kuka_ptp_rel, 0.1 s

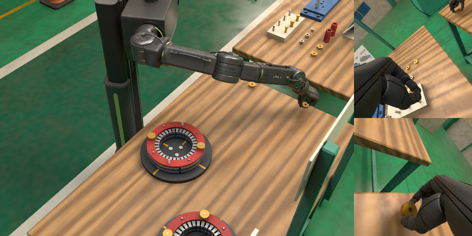R joints 93 16 -123 55 96 -31 24, 703 -97 38, 0 0 -100, 94 35 0, 13, tips 13 21 104, 13 57 105, 5 37 56, -8 33 51, -17 33 46. L joints 142 88 -125 118 91 -68 14, 453 359 238, 0 0 -100, -95 30 0, 0, tips 11 -33 103, 16 -41 105, 5 -37 57, -8 -34 51, -18 -34 46. Torso joints 713. Base. Camera 404 -1327 1172, -13 68 -72, 98 18 -1

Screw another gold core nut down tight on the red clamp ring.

R: PTP_REL {A1 0.60, A2 0.30, A3 0.12, A4 0.79, A5 -0.31, A6 -0.39, A7 0.51}
R: GRIP(0.0)
R: SET_middle({middle_x 0.0, middle_y 0.0, middle_z -1.6})
